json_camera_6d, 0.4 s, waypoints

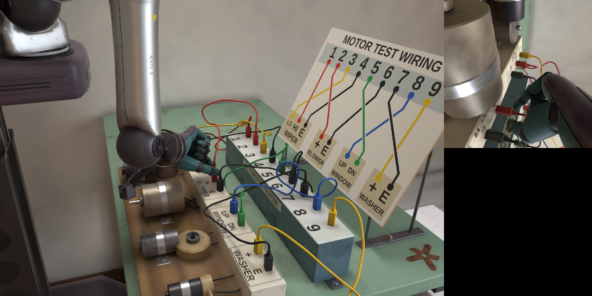R -20 41 845, 76 41 50, -31 -45 84, 8, tips 15 30 125, 15 63 126, 6 44 70, -10 41 63, -22 39 56. Base. Camera 489, 0 -90 -43
{"arm": {"position": [-0.020, 0.041, 0.845], "rotation": [-0.574, 0.790, 0.217, -0.308, -0.453, 0.837], "gripper": 0.008, "thumb": [0.015, 0.030, 0.125], "index": [0.015, 0.063, 0.126], "middle": [0.006, 0.044, 0.070], "ring": [-0.010, 0.041, 0.063], "little": [-0.022, 0.039, 0.056]}, "base": [0.000, 0.000, 0.000]}

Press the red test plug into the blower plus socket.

{"arm": {"position": [-0.041, 0.029, 0.832], "rotation": [-0.573, 0.791, 0.215, -0.308, -0.451, 0.837], "gripper": 0.010, "thumb": [0.016, 0.030, 0.125], "index": [0.015, 0.065, 0.126], "middle": [0.006, 0.044, 0.073], "ring": [-0.010, 0.041, 0.066], "little": [-0.022, 0.039, 0.060]}, "base": [0.000, 0.000, 0.000]}
